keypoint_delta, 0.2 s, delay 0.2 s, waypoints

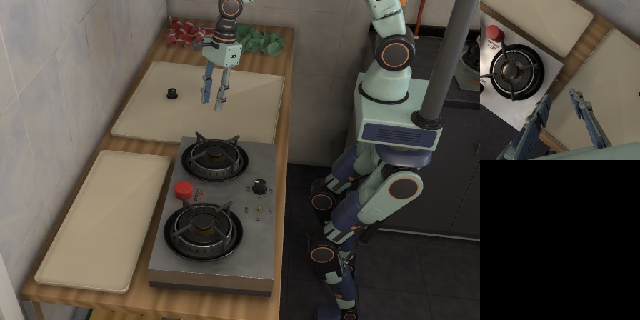R -39 801 1274, -14 98 -15, -70 0 71, 45. Base. Camera 1785, 3 62 78, 100 -5 0

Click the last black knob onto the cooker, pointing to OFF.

R450517587460503510530502546 B500500500
